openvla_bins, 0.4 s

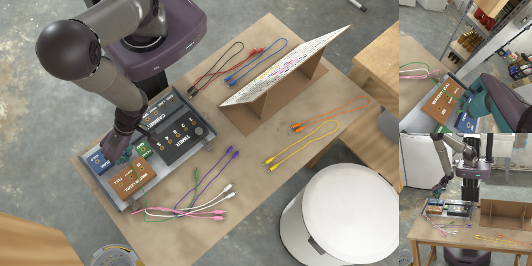R -232 82 1089, 5 38 92, -70 68 -24, 0, tips 16 36 124, 17 48 124, 6 45 63, -10 43 56, -22 42 51. Base. Camera 1149, -5 -38 -92

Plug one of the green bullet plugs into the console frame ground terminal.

150 135 105 130 147 175 1 128 128 128 128 128 128 128 128 128 128 128 128 128 128 128 128 128 128
